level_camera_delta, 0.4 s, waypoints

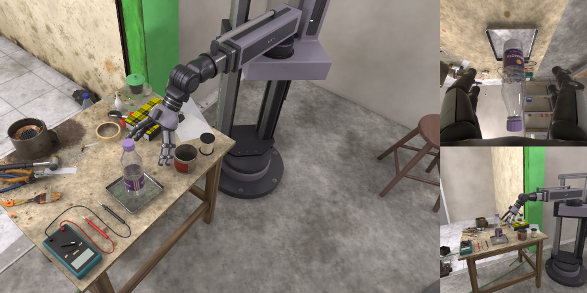R -153 783 689, -42 77 -49, 76 0 -65, 126, tips 18 -72 147, 18 74 147, -18 74 147, -18 -73 147. Camera 942, 7 73 68, 100 -9 0

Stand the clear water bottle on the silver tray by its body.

R522497526498500501500t500498499i500499500m500499500r500501500
